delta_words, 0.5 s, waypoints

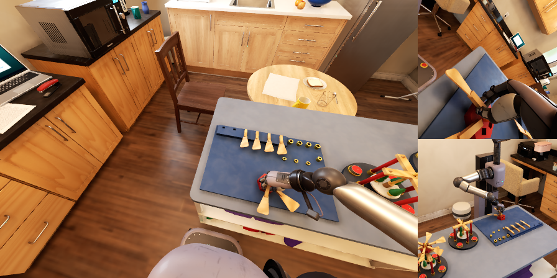R 220 553 183, 2 100 7, -91 -1 41, 7, tips 13 30 105, 20 49 105, 6 49 104, -9 36 47. Base. Camera 605, 0 80 59, 100 0 0

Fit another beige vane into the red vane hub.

R down 9 tipaway 0 close 7t503523490i498488496m499491496r500499500 B500500500
